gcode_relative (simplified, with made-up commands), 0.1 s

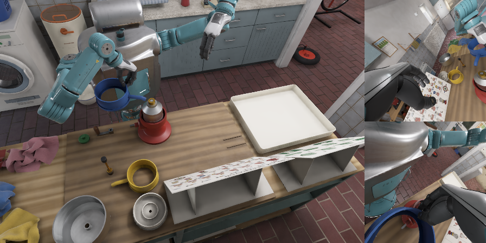R 310 -75 1136, 1 -23 -97, -5 97 -23, 0, tips 15 38 124, 24 50 124, 8 50 125. L 497 201 1314, 10 -14 -98, -56 81 -17, 37, tips 15 -21 124, 24 -73 125, 7 -73 125. Base. Camera 1018 -246 1767, -51 35 -79, 52 85 4

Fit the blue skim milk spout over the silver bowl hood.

T1 G91 G1 X5.1 Y22.9 Z3.9 A-0.2 B0.2 C3.7 S0.0
T2 G91 G1 X0.0 Y0.0 Z0.0 A0.0 B0.0 C0.0 S36.3
